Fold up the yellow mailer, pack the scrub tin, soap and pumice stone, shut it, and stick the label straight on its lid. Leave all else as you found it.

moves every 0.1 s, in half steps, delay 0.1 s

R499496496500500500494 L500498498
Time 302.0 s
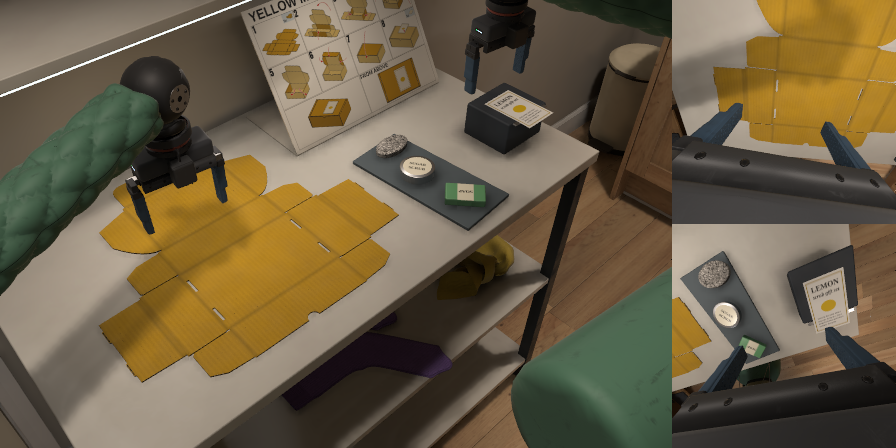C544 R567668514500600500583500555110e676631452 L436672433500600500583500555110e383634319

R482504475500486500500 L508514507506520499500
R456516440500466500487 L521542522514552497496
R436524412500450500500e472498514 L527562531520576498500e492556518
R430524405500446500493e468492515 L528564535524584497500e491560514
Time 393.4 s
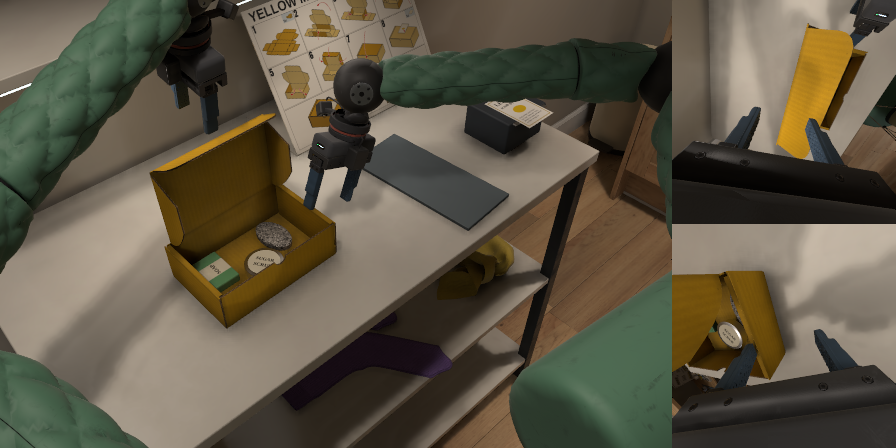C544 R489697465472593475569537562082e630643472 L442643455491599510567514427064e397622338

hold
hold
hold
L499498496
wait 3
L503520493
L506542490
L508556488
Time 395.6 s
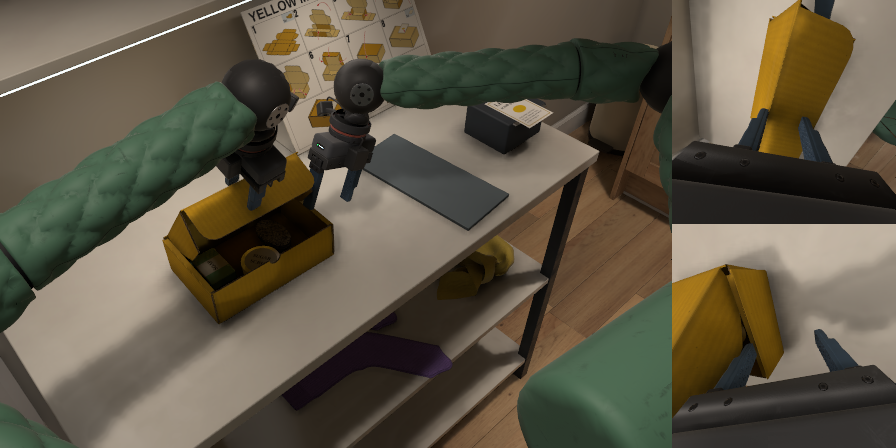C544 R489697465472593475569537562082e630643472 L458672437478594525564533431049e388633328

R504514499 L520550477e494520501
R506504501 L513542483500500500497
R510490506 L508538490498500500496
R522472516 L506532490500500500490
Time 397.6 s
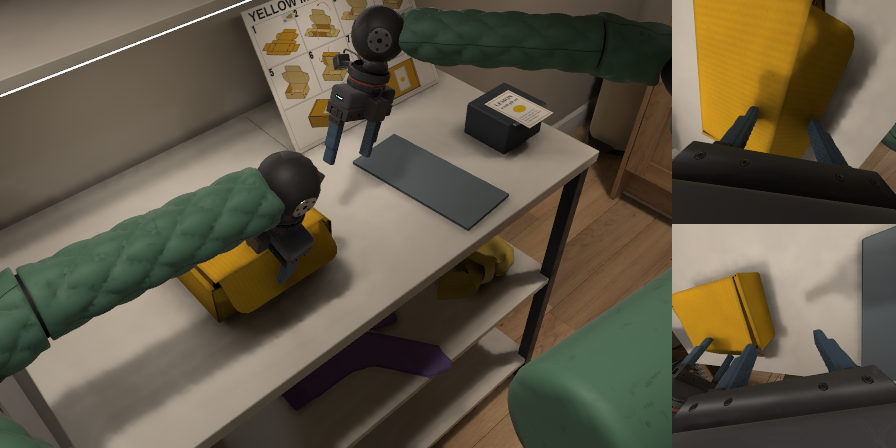C544 R498680474475594477569534563080e637636469 L465693428476594526563535431070e386639327

L474426456e488480455
L484452473e495488475
L492482490
hold
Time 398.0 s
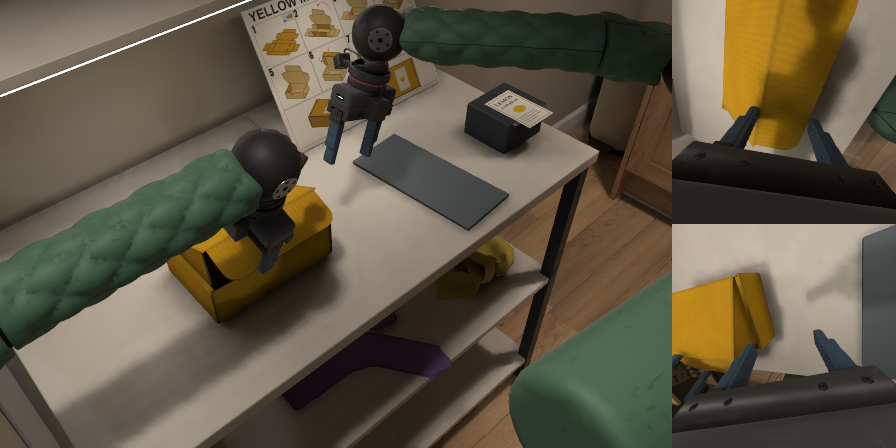C544 R498679473475594477569534563080e637636469 L460679420477594526563535431070e383634317

hold
hold
hold
R499496496
R497496495
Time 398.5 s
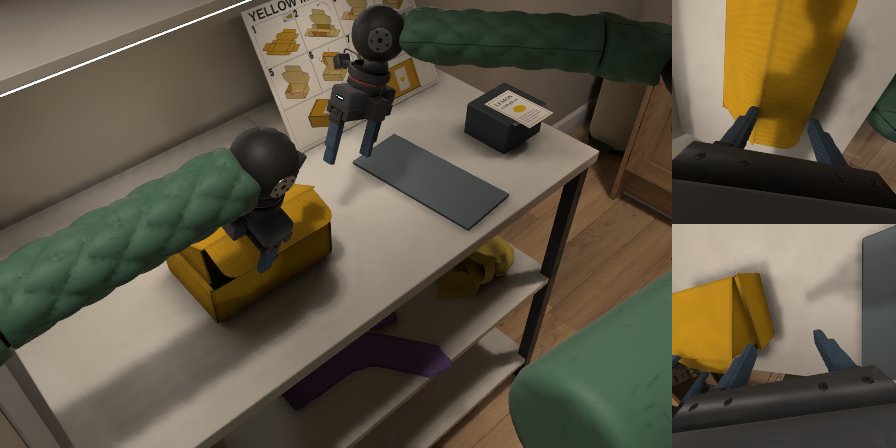C544 R498679474475594477569534563080e637636469 L460679420477594525563534431070e383633317

hold
hold
hold
R498520470500502500500
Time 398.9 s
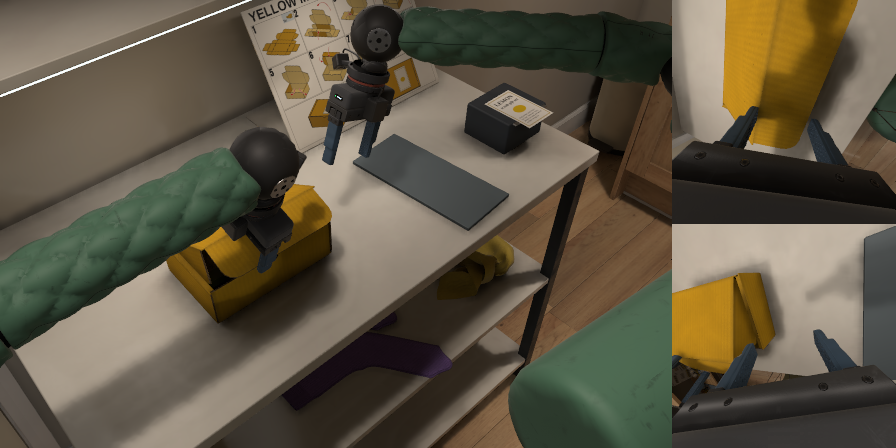C544 R498679473475594477569534563080e637636469 L460679420477594525563534431070e383633317

R494542446500504500500
R494552434500504500500
R495548438500504500500e487510505 L500498498500500498500
R496542444500504500500 L502494498490504492500
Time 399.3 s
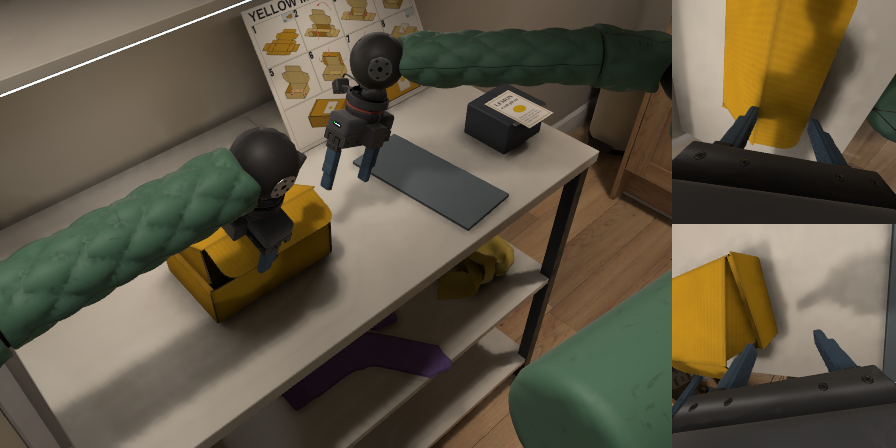C544 R497687463474594478571534562080e637638470 L460679420477594525563534431070e383633317

R496534454 L502490498480508484500
R498532474 L500490500475508479500
R498534490 L498490502475504477500
R500526498 L497492503480500482500
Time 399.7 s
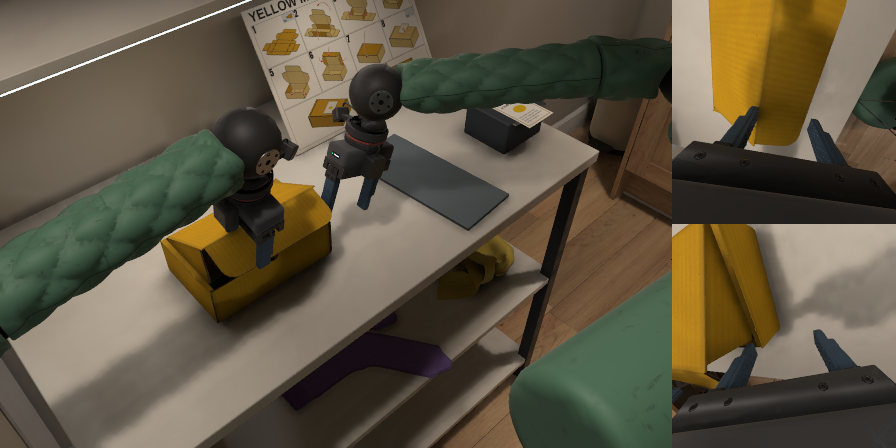C544 R496695456474594478572534561080e637639470 L460677420489598513563517424070e383635318

R500516498 L495492503485500487492
R500516498 L490494508
R499518496 L485496516498500498487
L481494518502498502500
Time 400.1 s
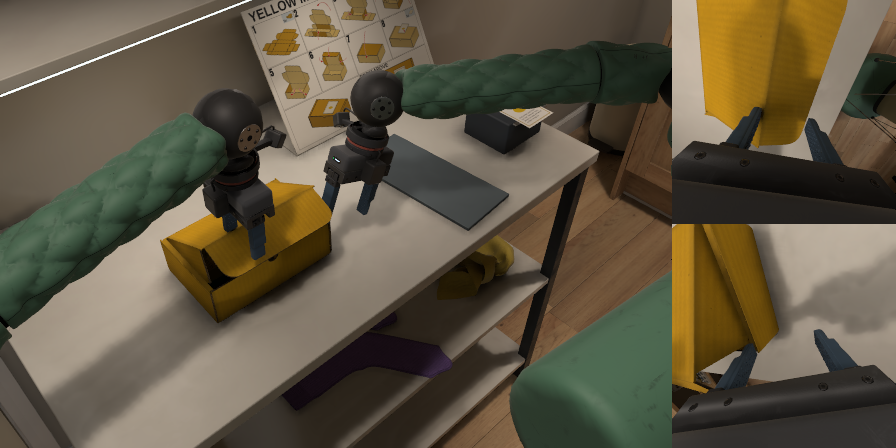C544 R496697456472593477571536560081e637642471 L458676422496600504564506423056e384637321

R502518498 L483492518508500507497e503496505
L486500513522500518500e501490494
L490510510535500529500
L490518510535500529500
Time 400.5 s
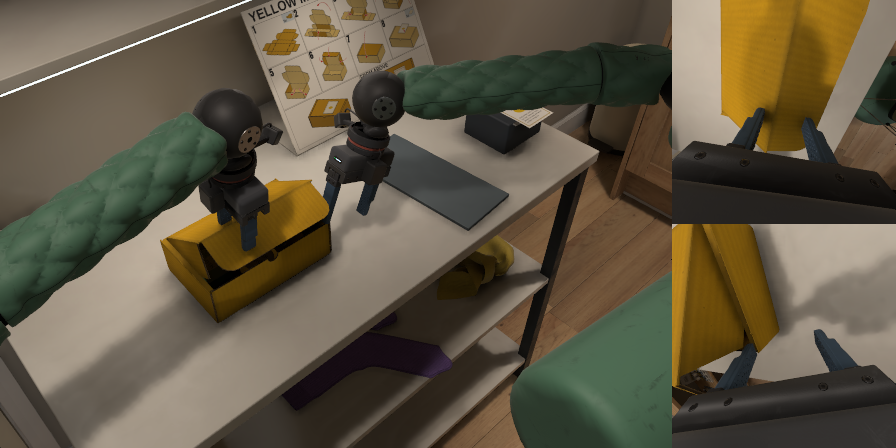C544 R496697456471593476571537560081e638642471 L455676425488598514563518425053e384635320

L488522513530500524497
L486524513523500520500
L488522513520500516500
L490518508512500510500
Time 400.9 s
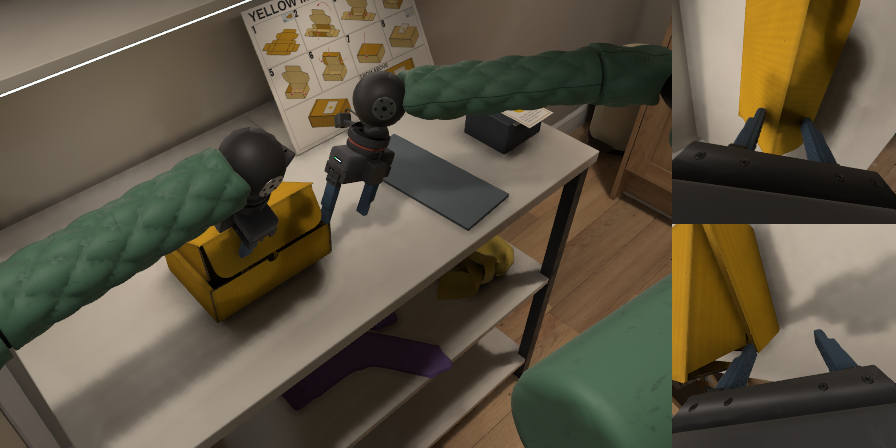C544 R496697456471593476571538560081e638643471 L453681428472590532558543431051e383636318

L493520506508500507500
L496522501512500510500
L502526498517500515500e498510502
L503516495513500512500
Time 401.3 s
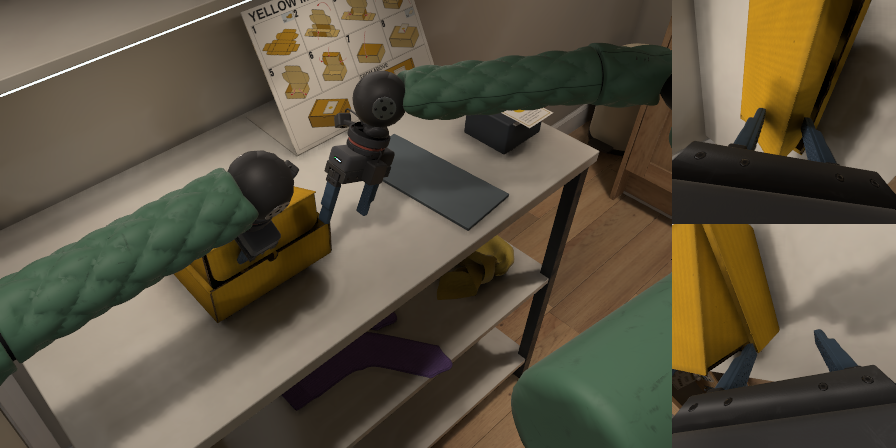C544 R496698456471593476571538560081e638643471 L452686429467585540555552435051e382638318

hold
hold
hold
L501496496487500488503
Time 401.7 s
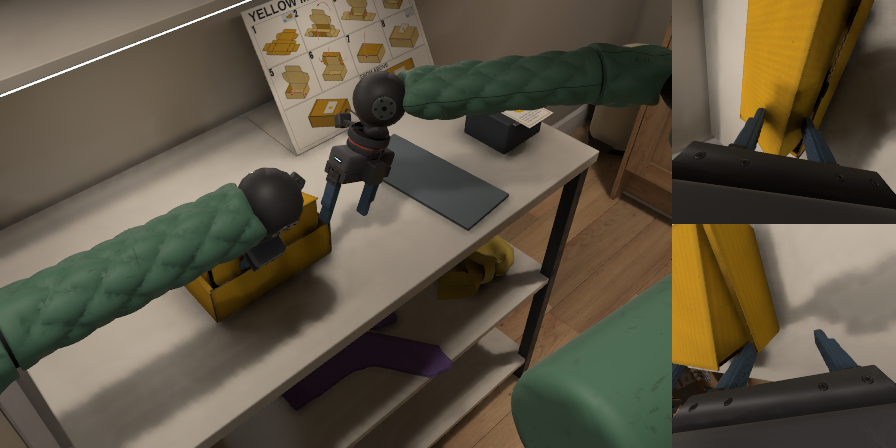C544 R496697456471593476571538560081e638643471 L453687429463583543553556437051e382638318

R502516498 L505494493475500477513
R504504499 L508496488470500474500
R509492504 L511502485472500475508
R519474514e499484496 L511510485482500483500
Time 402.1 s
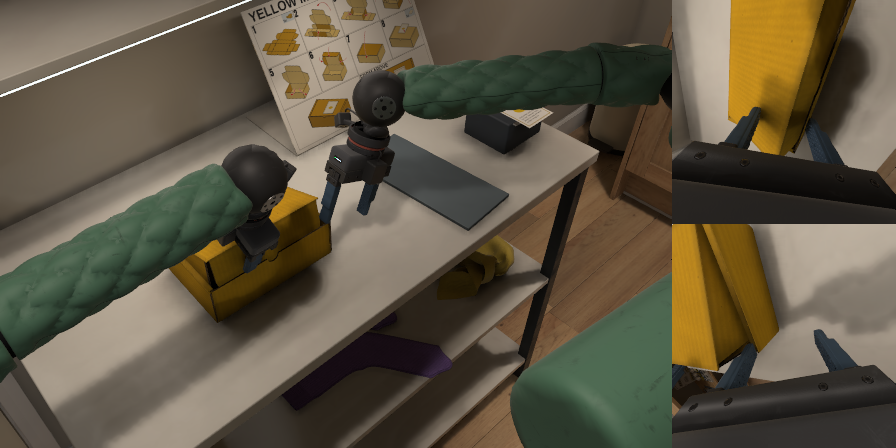C544 R496697456472593476571537560081e638643471 L454687427476593529560537429071e382639318

R532454524e515482493 L511516485492500493500
R534440523e517482492 L509522486
R530436518 L508524490500500502500
R524438515 L503528493
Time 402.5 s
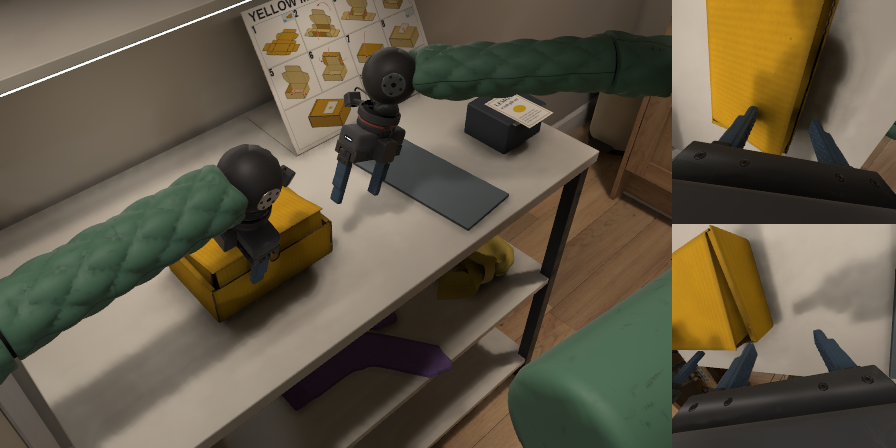C544 R502689461473594478572535560080e642639469 L455691425480595523561530427072e382641319

R520440516 L501526496
R513460512 L499524496e499514504
L500516498e499510504
L500510498e499508504
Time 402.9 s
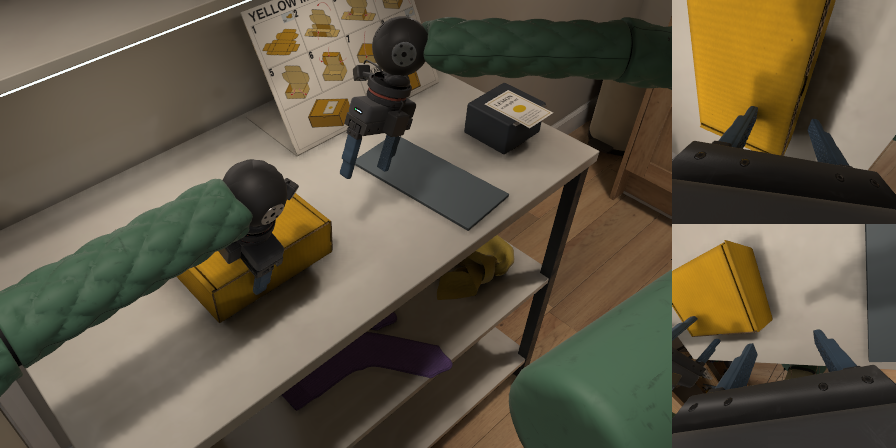C544 R505679464474594478572534561080e645637467 L456697425480595524561531427072e382643319

L500500498
L500488498
L500472498
L497458495
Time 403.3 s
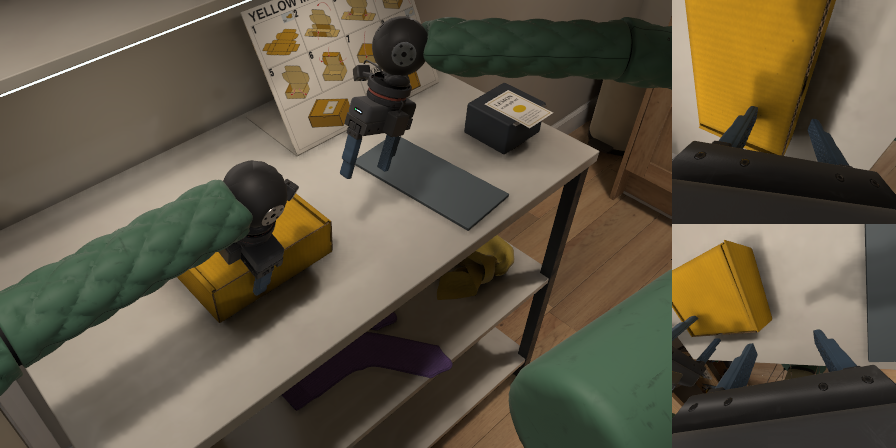C544 R505679464474594478572534561080e645636467 L456696425480595523561531427072e382643319

L494452491
L494452491
L494458491
L494472493
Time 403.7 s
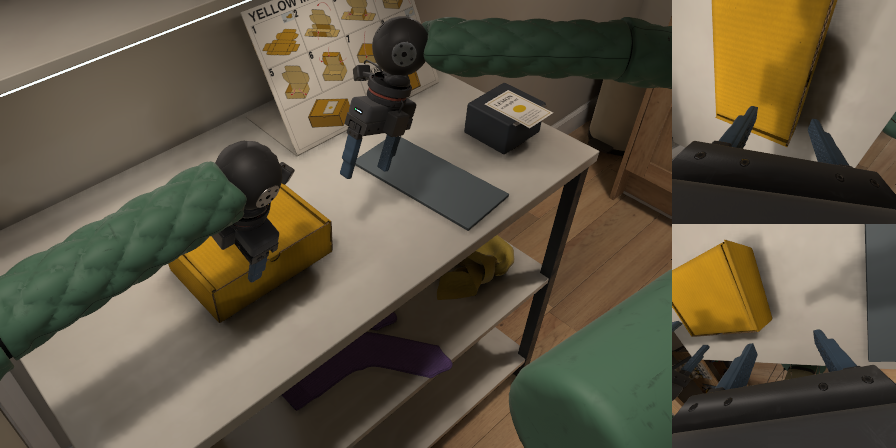C544 R505679464474594478572534561080e645636467 L455686424480595523561531427072e382639317

hold
hold
hold
R532500514524486497496e515492493 L487494488500466492494e500500500
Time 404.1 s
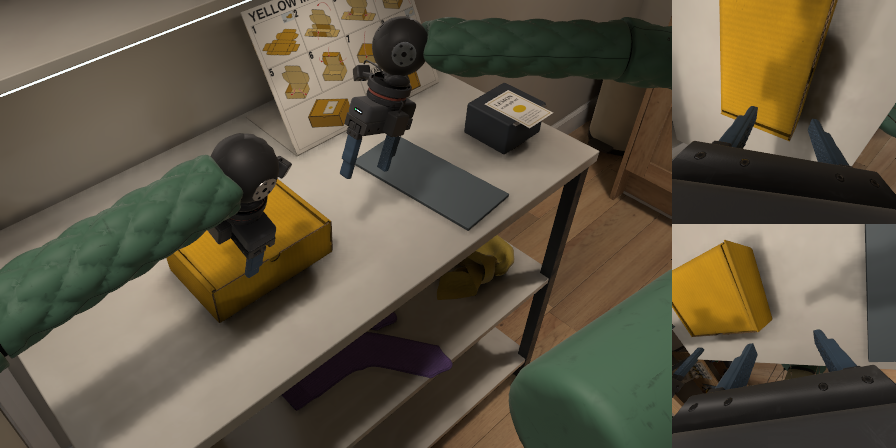C544 R505679464474594478572534561080e645636467 L454685424480595523561531427072e382638317

R566504531548474496493e541490483 L477490478501430484488e499498494
R586502539560466495500e562496476 L469486472500412480500e498498490
R584504539560466495496e567506477 L471486471498414482486e496502489
R585508543562464495500e574514474 L468488474498412480500e495504487
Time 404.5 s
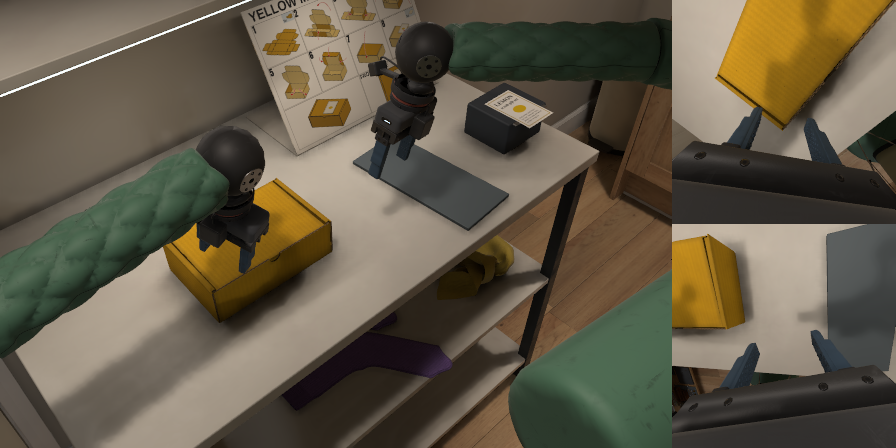C544 R518680470478597504560511580068e654635464 L450683420481597514590523463052e381637314

R587510545562464495496e583524470 L468490474498410480494e494506481
R589510544562464495500e590538464 L468490474498410480500e490510473
R589510542560466495496e594548459 L470490474498412480494e493510475
R589508542560466495500e600558450 L467488472498412480500e489508468
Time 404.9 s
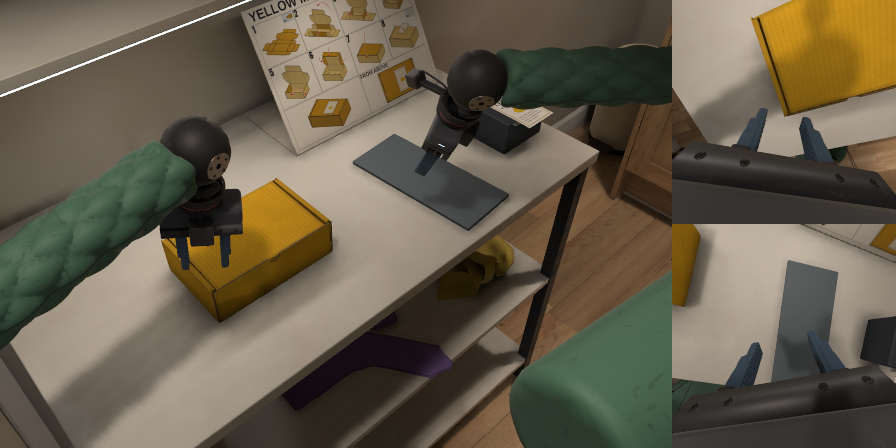C544 R536683480475588540537471588060e673639456 L443681415490599503597509524040e380637309

R588510540560466495496e604566441 L470488474498420482500e490508465
R591510542562466495500 L480492482499446488500
R591510542562466495497
R589510542560466495500
